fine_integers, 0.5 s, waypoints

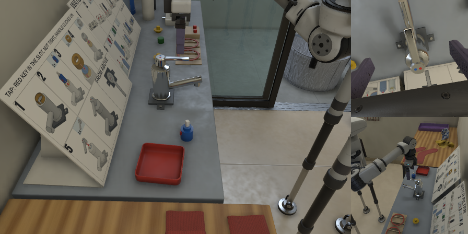R 640 144 205, 0 0 -100, -33 95 0, 110. Camera 383 856 575, 27 -70 -66, -93 -36 1
63975,14390,20463,-5175,30980,-14,11000

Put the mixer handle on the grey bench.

69237,16836,15603,-5313,30988,-22,5640
